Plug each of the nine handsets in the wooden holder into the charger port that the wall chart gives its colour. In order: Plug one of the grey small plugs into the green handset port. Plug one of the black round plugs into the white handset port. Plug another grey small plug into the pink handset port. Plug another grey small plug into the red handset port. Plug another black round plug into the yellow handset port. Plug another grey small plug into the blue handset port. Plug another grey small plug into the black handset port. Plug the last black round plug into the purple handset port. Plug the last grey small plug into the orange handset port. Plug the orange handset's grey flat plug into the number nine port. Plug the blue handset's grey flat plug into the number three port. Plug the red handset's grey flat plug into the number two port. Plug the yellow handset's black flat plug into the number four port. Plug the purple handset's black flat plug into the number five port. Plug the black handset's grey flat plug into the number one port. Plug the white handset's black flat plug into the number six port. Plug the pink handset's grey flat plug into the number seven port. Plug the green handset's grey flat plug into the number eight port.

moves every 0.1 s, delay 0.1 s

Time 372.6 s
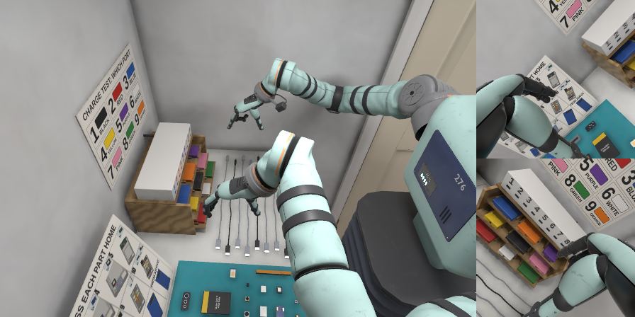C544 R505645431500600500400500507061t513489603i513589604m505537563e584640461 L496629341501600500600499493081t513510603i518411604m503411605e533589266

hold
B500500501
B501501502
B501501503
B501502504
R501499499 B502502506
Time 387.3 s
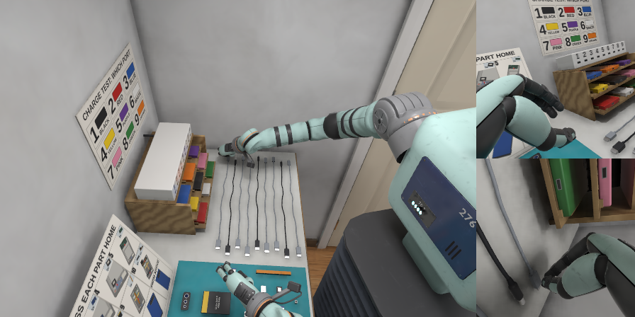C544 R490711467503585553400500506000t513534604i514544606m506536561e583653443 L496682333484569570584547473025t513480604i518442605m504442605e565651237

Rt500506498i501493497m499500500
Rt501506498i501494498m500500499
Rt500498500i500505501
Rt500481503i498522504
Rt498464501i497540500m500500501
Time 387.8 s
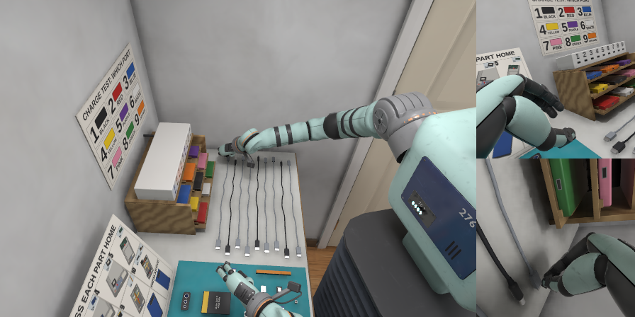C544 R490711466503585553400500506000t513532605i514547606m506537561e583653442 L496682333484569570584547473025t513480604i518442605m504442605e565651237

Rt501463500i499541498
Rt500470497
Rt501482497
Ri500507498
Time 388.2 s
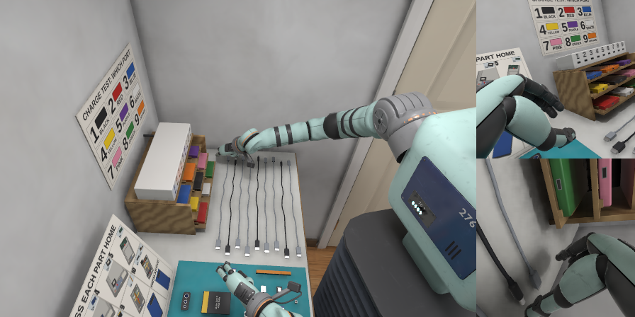C544 R490711466503585553400500506055t513494605i513586605m505537562e583653442 L496682333484569570584547473025t513480604i518442605m504442605e565651237

hold
Ri500502499
Rt500505501i500495501
Rt500509499i500489497
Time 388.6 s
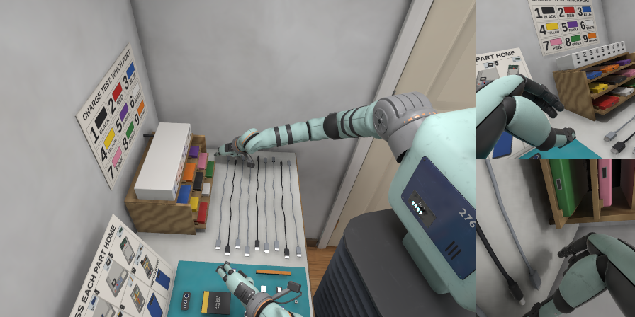C544 R490711466503585553400500506059t513491603i513587604m505537562e583653442 L496682333484569570584547473025t513480604i518442605m504442605e565651237

Rt500513495i500485491
Rt500513488i500486486
Rt500511487i501490489
Rt500511491i501490495
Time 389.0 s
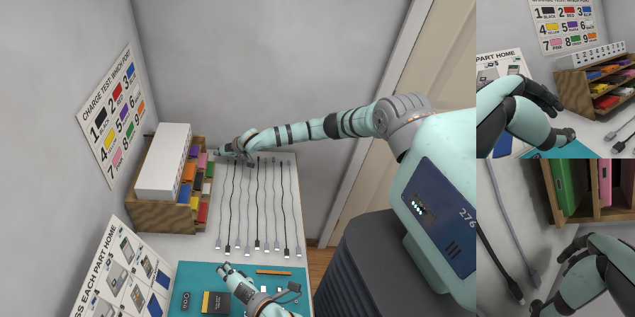C544 R490711466503585553400500506033t513507595i513569593m505537562e583653442 L496682333484569570584547473025t513480604i518442605m504442605e565651237

Rt500511496i501490499
Rt501510499i500495500
Rt501505499i501495500
Ri500496500
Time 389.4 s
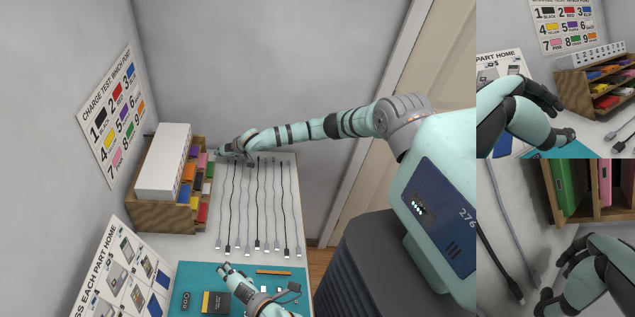C544 R490711466503585553400500506018t514518591i514561592m505537562e583653442 L496682333484569570584547473025t513480604i518442605m504442605e565651237

hold
Rt500501500i500498500
Rt500503500
Rt499500500i500498499
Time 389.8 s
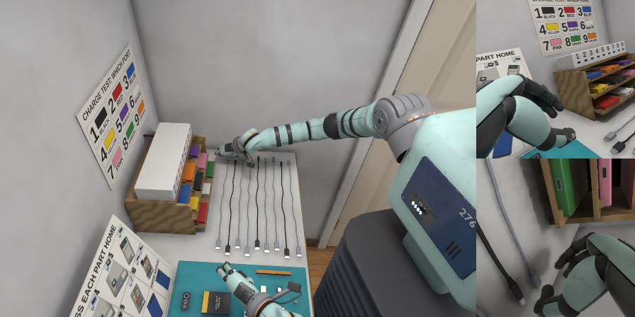C544 R490711466503585553400500506015t514519590i514557592m505537562e583653442 L496682333484569570584547473025t513480604i518442605m504442605e565651237

Rt500503499i501495498m500500498
Rt500501500i500499500m499500500
Rt500503499i500498499m500500499
Rt500501501i499503501m500500501
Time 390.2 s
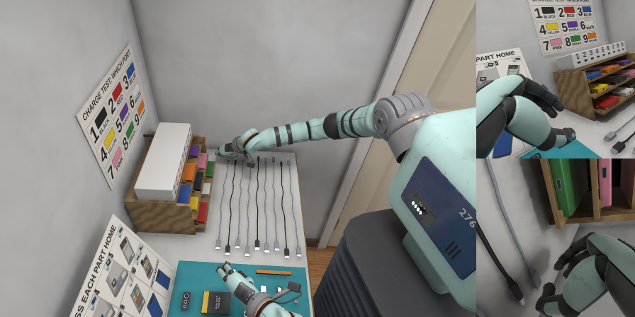C544 R490711466503585553400500506011t514522590i515555591m505537562e583653442 L496682333484569570584547473025t513480604i518442605m504442605e565651237

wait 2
Ri500502501
Rt501496505i499506507
Rt501486512i498517513
Rt500476513i498526512
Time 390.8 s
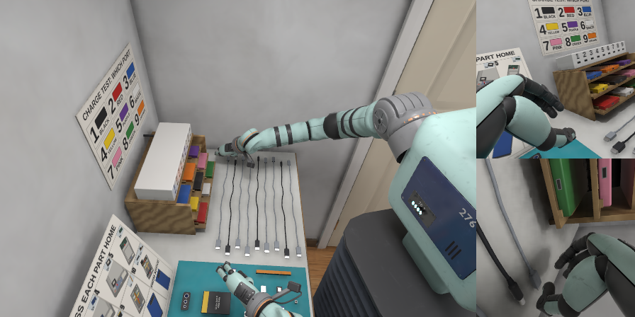C544 R490711466503585553400500506016t514520593i514561596m505537562e583653442 L496682333484569570584547473025t513480604i518442605m504442605e565651237

Rt501475509i500524506
Rt500481502i501513500
Rt499490499i501506498
Rt498494498
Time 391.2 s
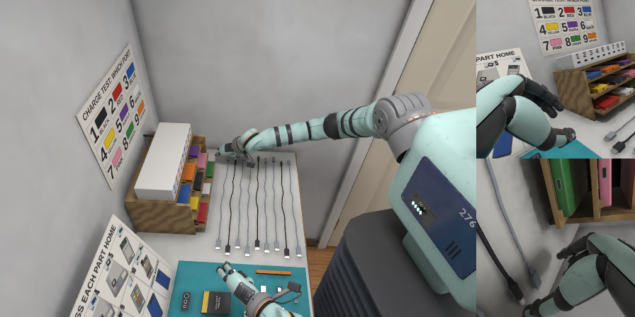C544 R490711466503585553400500506055t515494604i513586605m505537562e583653442 L496682333484569570584547473025t513480604i518442605m504442605e565651237

hold
hold
hold
hold
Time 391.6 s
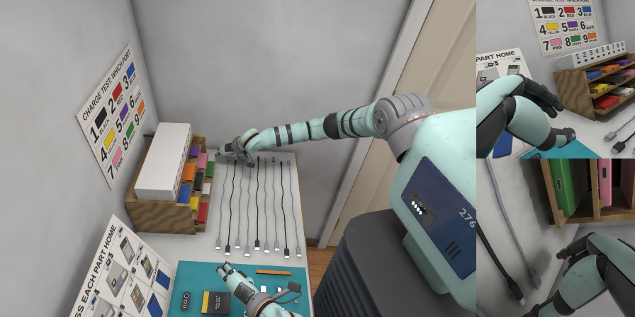C544 R490711466503585553400500506059t513489603i513585605m505537562e583653442 L496682333484569570584547473025t513480604i518442605m504442605e565651237

Rt500505501i500499500
Rt500513502i500493501
Rt500518501i500489500
hold
Rt500512500
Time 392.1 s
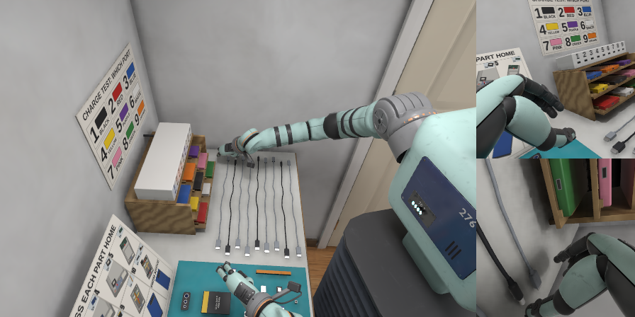C544 R490711466503585553400500506038t513505604i513574606m505537562e583653442 L496682333484569570584547473025t513480604i518442605m504442605e565651237

Rt500512500i500495499
Rt500515500i500490500
Ri500488500
Rt500510500i500488500
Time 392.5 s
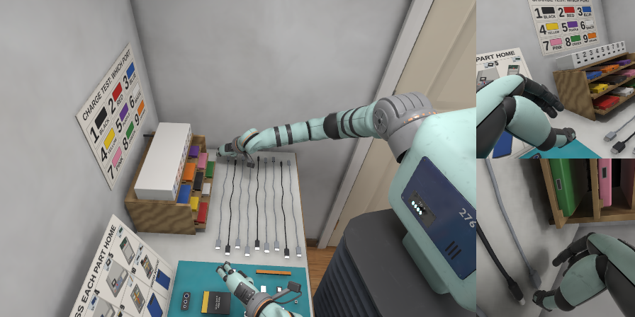C544 R490711467503585553400500506019t513519604i513565606m505537562e583653442 L496682333484569570584547473025t513480604i518442605m504442605e565651237

Rt500502500i500489500
Rt500502500i500495500
Rt499500500i500497500
Rt500505499i501495499m500500499
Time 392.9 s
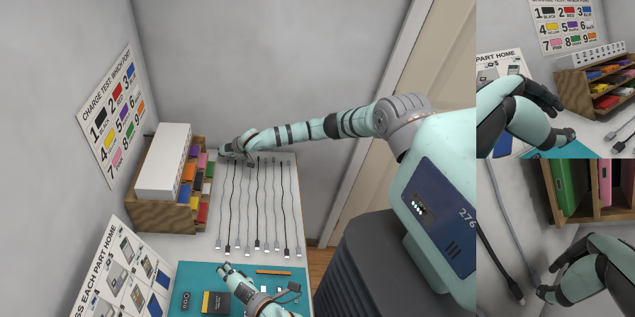C544 R490711466503585553400500506011t513523604i513557606m505537562e583653442 L496682333484569570584547473025t513480604i518442605m504442605e565651237

Rt499500500i500498500m500500501
Rt500503499i500496499m499500500
Rt501509498i501490497m500500498
Rt500499500i500499500m500500499
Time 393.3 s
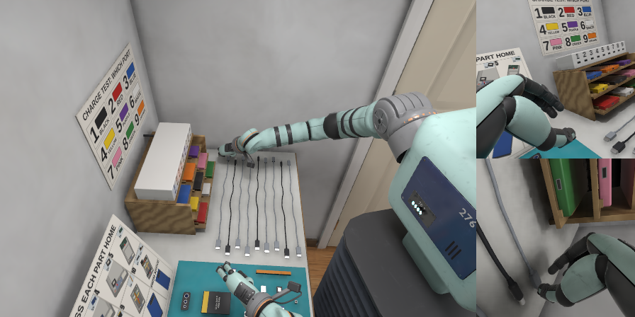C544 R490711466503585553400500506005t513526604i513551605m505537562e583653442 L496682333484569570584547473025t513480604i518442605m504442605e565651237

Rt500504499i500495499
Rt499496502i499506502m500500502
Rt500497501m500500501
hold
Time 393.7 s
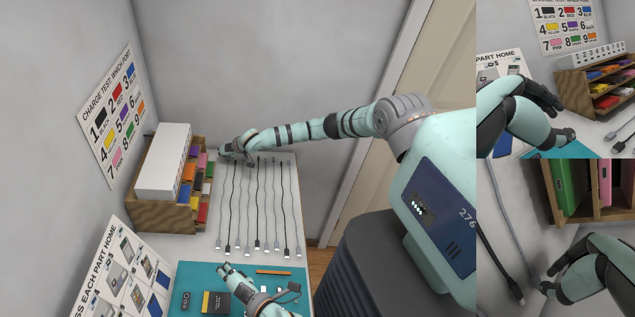C544 R490711466503585553400500506005t513526604i513552605m505536562e583653442 L496682333484569570584547473025t513480604i518442605m504442605e565651237

hold
hold
R502498500
R502499500
hold
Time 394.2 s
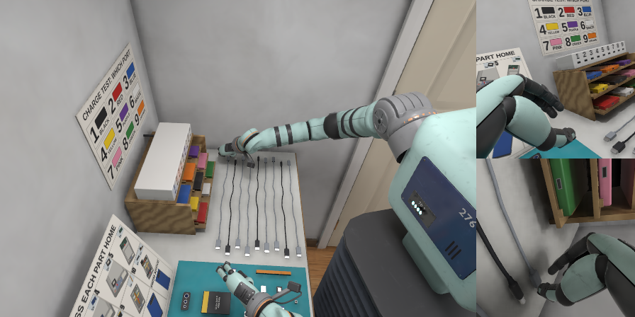C544 R490711467503585553400500506008t513525604i513554606m505537562e583653443 L496682333484569570584547473025t513480604i518442605m504442605e565651237

R502500500
R502500500t500499500i500501500
R502500500
R502500499
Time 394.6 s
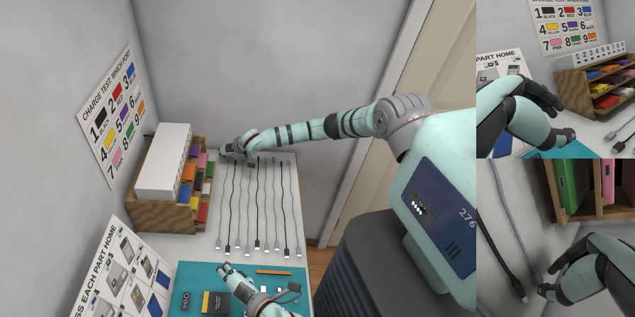C544 R491712467503585553400500506008t513524604i513554606m505537562e583653442 L496682333484569570584547473025t513480604i518442605m504442605e565651237

R502501499i500501500
R501501500
R501500500500499500500
R501500499
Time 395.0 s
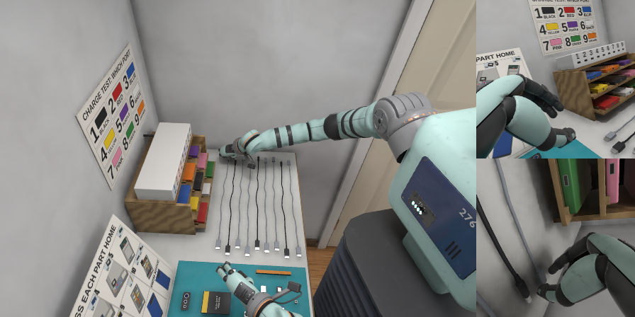C544 R491713467503585553400500506009t513524604i513555606m505537562e583654442 L496682333484569570584547473025t513480604i518442605m504442605e565651237

R501501499
R501501499
R501501499
R501501499
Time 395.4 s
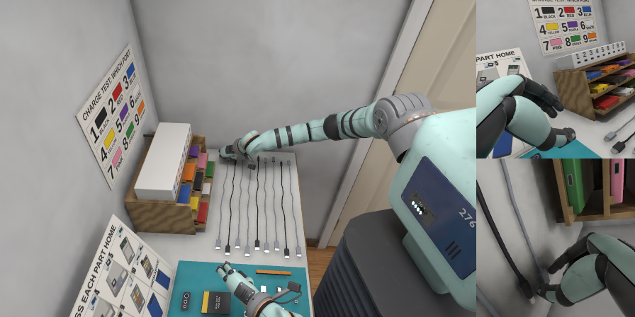C544 R491714467503585553400500506009t513524604i513555606m505537562e583654442 L496682333484569570584547473025t513480604i518442605m504442605e565651237

hold
R501501500
R501502500t500499500i500501500
R501503499
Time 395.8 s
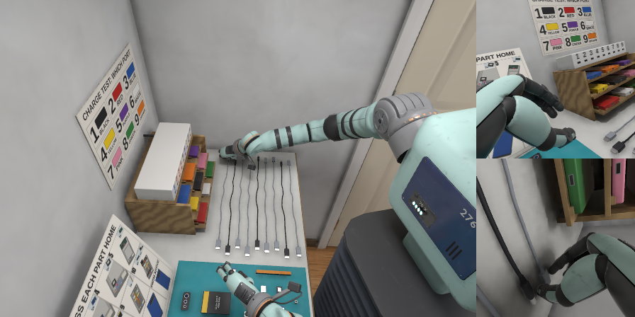C544 R491714467503585553400500505009t512524604i513555605m505537562e582654442 L496682333484569570584547473025t513480604i518442605m504442605e565651237

R501504500
R501499500
Ri500502500
hold
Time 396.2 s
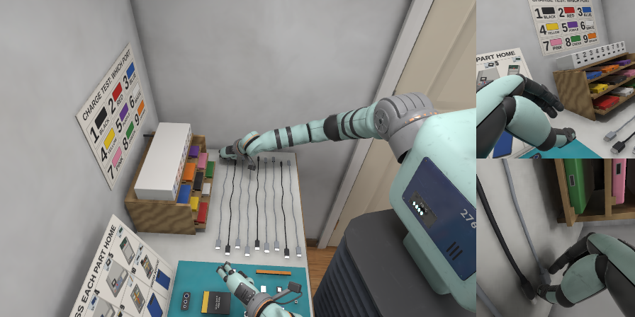C544 R491714467503585553400500506010t512523604i513555605m505537562e582654442 L496682333484569570584547473025t513480604i518442605m504442605e565651237

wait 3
Rt501501500
R501500500t501505499i501497499m500500499
R501501500t501509498i501492498m500500497
Rt501511497i501490497
R502502499m500500497
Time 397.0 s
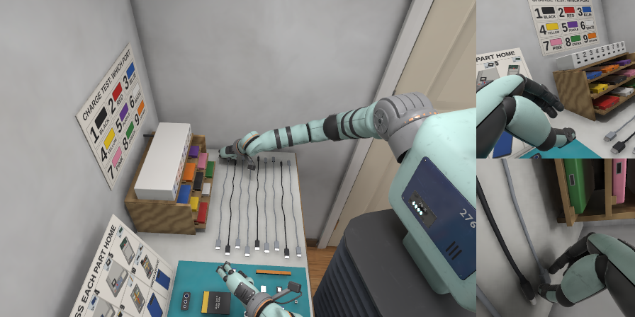C544 R490714467503585553400500505004t512528603i513552604m505537561e582654442 L496682333484569570584547473025t513480604i518442605m504442605e565651237

Rt501503499i501496499m500500497
Rt501496501i500502501
R502502499m500500497
Rt500496501i500503501m500500499
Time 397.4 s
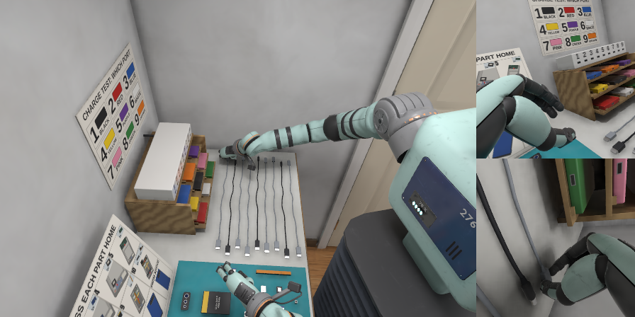C544 R491714467503585553400500505003t512528603i513551604m505537557e582654441 L496682333484569570584547473025t513480604i518442605m504442605e565651237

Rm500500501
Rm500500503
Rt501497501
Ri500503501m500500503
Rt501499501i500502501
R501502500t501501500i500500501m500500501
R501501500m500500499
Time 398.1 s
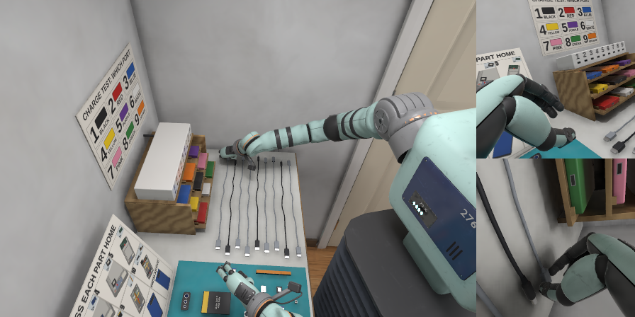C544 R491714467503585553400500506004t512527604i513552604m505536560e582654441 L496682333484569570584547473025t513480604i518442605m504442605e565651237

R501500500t501502500i500499500m500500498
Ri500499500
Rm500500498
Ri500499500
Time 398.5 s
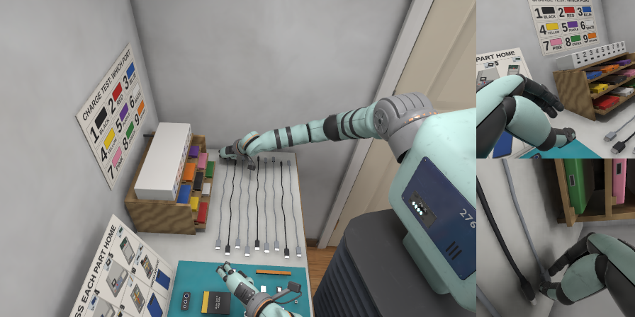C544 R491714467503585553400500505003t512528604i513551605m506537557e582654442 L496682333484569570584547473025t513480604i518442605m504442605e565651237

Rt500502500
Ri500498500
hold
R501500500t501503499
R500499500i500497499
R499498500
R497497499
R495497498
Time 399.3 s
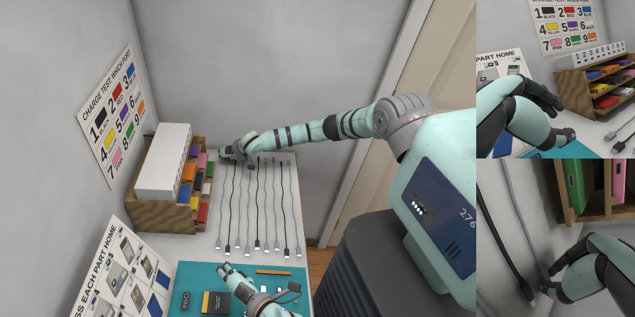C544 R490714467503585553400500505002t513529604i513550605m506536557e582654441 L496682333484569570584547473025t513480604i518442605m504442605e565651237

R494497498
R494497499
R494496499
R496497499
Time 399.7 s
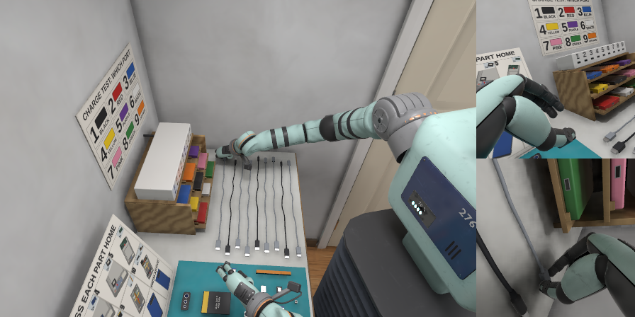C544 R486714467503585553400500505002t513529604i513550605m506536557e579654441 L496682333484569570584547473025t513480604i518442605m504442605e565651237

hold
R500497499
hold
hold
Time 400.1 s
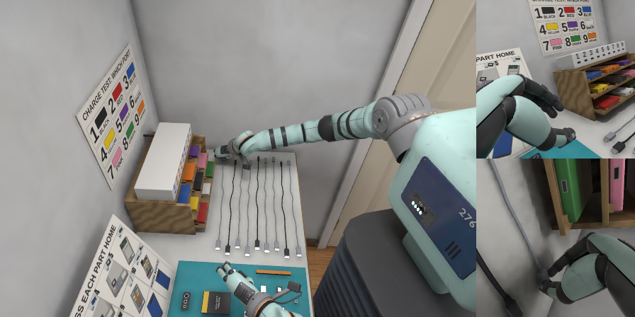C544 R486713466503585553400500505000t513530603i513549604m506536557e578654441 L496682333484569570584547473025t513480604i518442605m504442605e565651237

Rt500502500i500499500
hold
hold
R501500499
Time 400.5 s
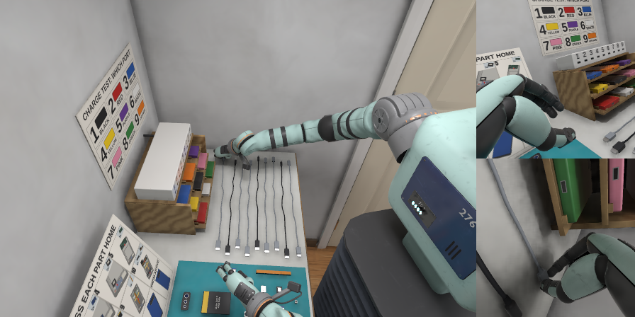C544 R486713466503585553400500505000t513531604i513549605m506536557e578654441 L496682333484569570584547473025t513480604i518442605m504442605e565651237

hold
R501500500t501499500i500501500m500500501
Rt501495501i500504501m500500502
Rt501493501i500506501m500501503
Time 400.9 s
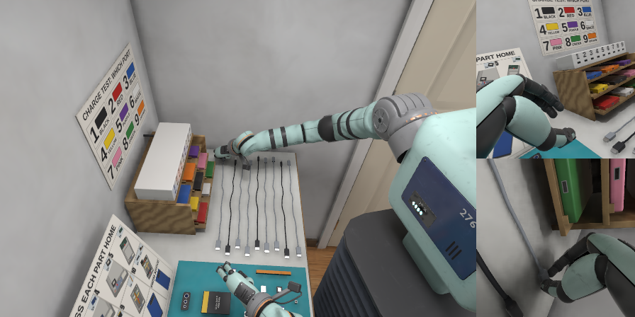C544 R486714466503585553400500505001t512530604i513550605m506536558e578654440 L496682333484569570584547473025t513480604i518442605m504442605e565651237

Rt500493501i499505501m500501503
Rt500494501m500500502
Rt501496500m500500502
Rt501499500
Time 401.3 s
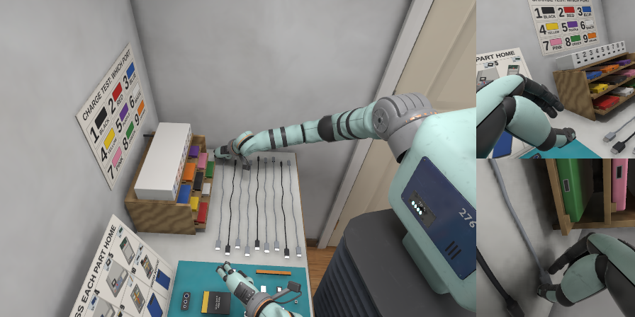C544 R486714467503585553400500505011t512523605i513555606m506537561e578654440 L496682333484569570584547473025t513480604i518442605m504442605e565651237

R501497499i500501500
R501495499t499500500i500502500
R501493499t500499500
R501492499
